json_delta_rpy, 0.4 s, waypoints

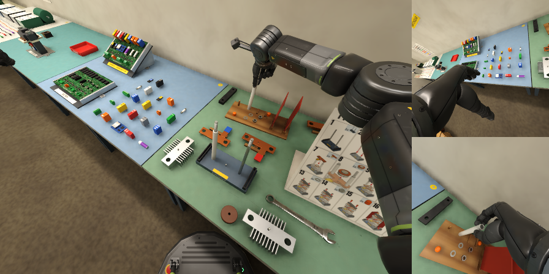R 713 -212 160, 0 0 -100, 88 -48 0, 8, tips 15 33 125, 24 56 125, 6 57 126, -10 40 66, -21 39 59. L 371 407 399, 0 0 -100, -100 0 0, 96, tips 15 12 123, 21 -106 124, 4 -106 125, -13 -107 122, -28 -104 102. Base. Head 0 48. Camera 105 2 560, 62 0 -79, 0 -100 0

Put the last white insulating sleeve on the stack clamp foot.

{"right": {"position": {"x": 0.0, "y": 0.0, "z": 6.8}, "grip": 0.00, "thumb": {"thumb_x": 1.0, "thumb_y": 14.9, "thumb_z": -4.4}, "index": {"index_x": -1.6, "index_y": -5.7, "index_z": -2.2}, "middle": {"middle_x": -0.2, "middle_y": -7.6, "middle_z": -3.6}, "ring": {"ring_x": 0.1, "ring_y": 0.0, "ring_z": -5.1}, "little": {"little_x": 1.1, "little_y": 1.0, "little_z": -3.3}}, "left": {"position": {"x": 0.0, "y": 0.3, "z": -0.1}, "rotation": {"roll": 0.1, "pitch": -0.1, "yaw": 0.0}}, "head": {"pan": 0.1, "tilt": 0.0}}
